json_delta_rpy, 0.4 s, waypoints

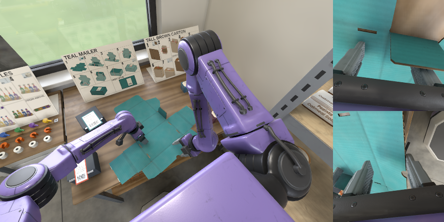R 304 -238 38, 39 29 -88, -89 -14 -44, 61. L 482 -102 17, 3 -21 -98, 99 16 0, 84. Base. Head -32 54. Camera 108 -39 743, 50 -31 -81, -53 -85 0

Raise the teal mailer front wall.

{"right": {"position": {"x": 54.8, "y": 10.8, "z": 33.6}, "rotation": {"roll": -10.7, "pitch": 13.0, "yaw": -4.1}, "grip": 0.53}, "left": {"position": {"x": 0.1, "y": 0.8, "z": -8.0}, "rotation": {"roll": 0.0, "pitch": 0.0, "yaw": -0.5}}, "base": {"forward": 0.1, "left": 0.0, "turn_left": 0.0}}
